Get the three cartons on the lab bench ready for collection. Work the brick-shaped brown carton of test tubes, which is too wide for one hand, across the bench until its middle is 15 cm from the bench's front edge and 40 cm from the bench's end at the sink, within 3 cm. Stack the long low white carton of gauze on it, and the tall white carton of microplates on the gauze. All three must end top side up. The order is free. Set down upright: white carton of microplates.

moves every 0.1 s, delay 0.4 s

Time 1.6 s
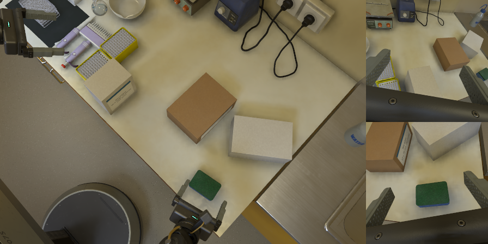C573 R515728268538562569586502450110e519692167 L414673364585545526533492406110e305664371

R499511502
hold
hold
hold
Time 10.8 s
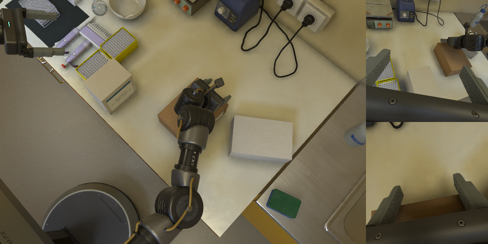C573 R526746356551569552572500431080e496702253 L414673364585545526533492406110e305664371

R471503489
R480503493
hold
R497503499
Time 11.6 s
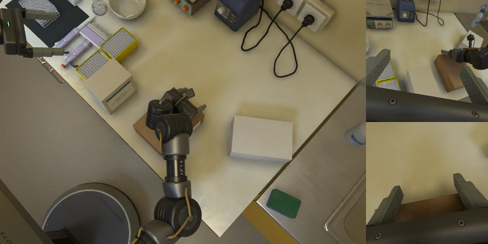C573 R507745348551569552572499431080e494710250 L414673364585545526533492406110e305664371

R519470502500500501500
R533477495500498501500
R545487489500497500500e521490481
R551496484500496500500
R553499483
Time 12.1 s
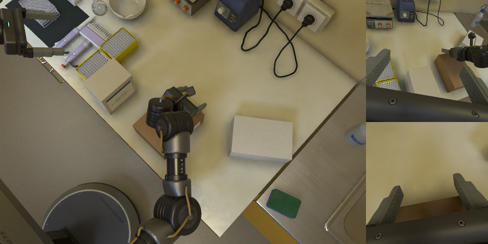C573 R509740349550569552572500431090e495706252 L414673364585545526533492406110e305664371

R553499483500498500500
R552500484500498500500
R552500483
R553500483501499500500
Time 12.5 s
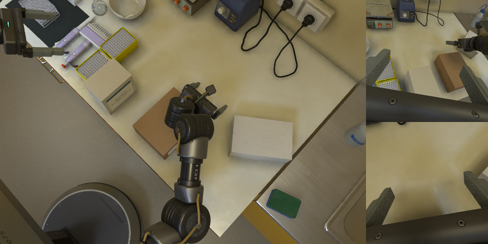C573 R527735345548570554575500434110e503702244 L414673364585545526533492406110e305664371

R552500483501499500500
R553500483
R552500483
R550500483
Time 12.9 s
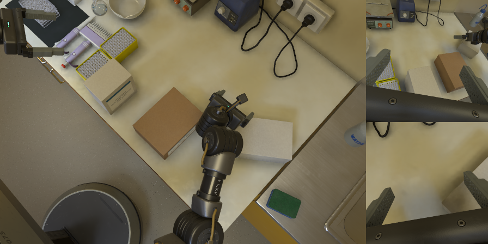C573 R548735339546570555576500435110e509697237 L414673364585545526533492406110e305664371

R547499485500499500500
R540499488
R529499491
R514500495e489487519
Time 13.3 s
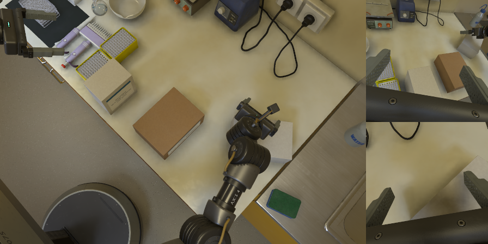C573 R567736333546569556577500436110e511693236 L414673364585545526533492406110e305664371

R504500498e496497506
Re500502500
hold
hold
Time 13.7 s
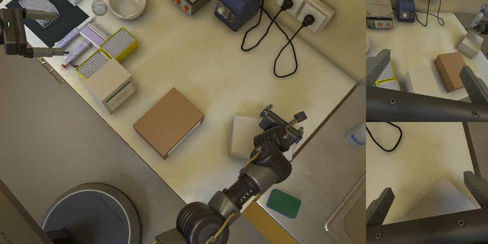C573 R583736328545569556578501437110e508683245 L415673364585545526533492406110e305664371

hold
hold
hold
R499500501
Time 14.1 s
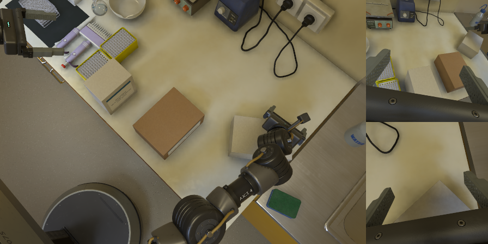C573 R584736327545569556577500437110e507682246 L414673364585545526533492406110e305664371

hold
hold
hold
R500509500e495500507
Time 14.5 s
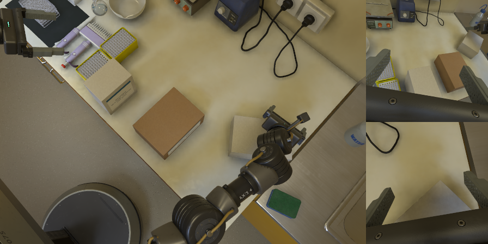C573 R584736327545569556577500437110e507682246 L414673364585545526533492406110e305664371

R500520501e494508507
R499528501
R501525500500500499500
R504508497501500498500e505522487
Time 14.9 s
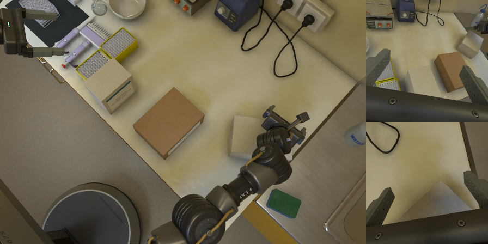C573 R584736328545569556577500437110e506682248 L414673364585545526533492406110e305664371

R495504494500500499500e513523474
R488505492500500501500e515521469
R483510491499499502500e512520471
R484503489
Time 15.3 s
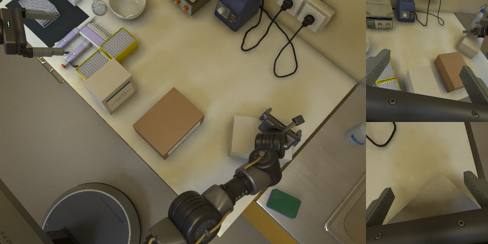C573 R584745328546569556578500437110e505689247 L414673364585545526533492406110e305664371

R481501486
R475501481
R470500476
R466500474
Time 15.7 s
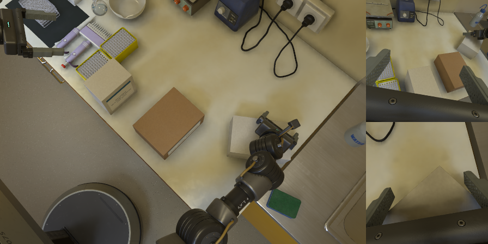C573 R580746325546569556578500437110e511697234 L414673364585545526533492406110e305664371

R465500474
R464500474
R465500474
R465501474
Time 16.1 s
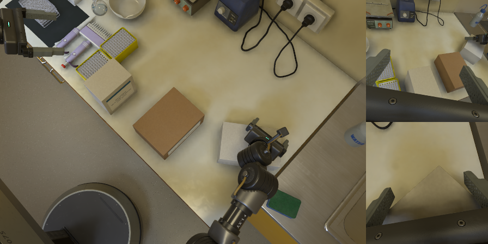C573 R569746317546569556578500437110e514707218 L414673364585545526533492406110e305664371

R465501474
R465500475
R464500475
R465500475
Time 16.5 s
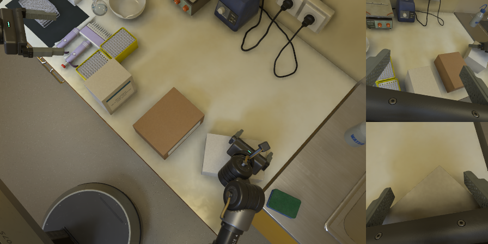C573 R555746307545569556578500437110e515713204 L414673364585545526533492406110e305664371

R464500475e501500483
R465500475e505491484
R465500475e508482487
R468500476e510477489
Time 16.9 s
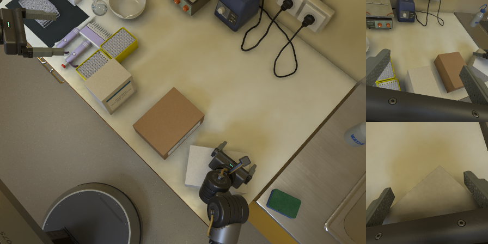C573 R543746297545569556578500437110e514715198 L414673364585545526533492406110e305664371

R472501479e510477493
R482501487e507484497
hold
hold
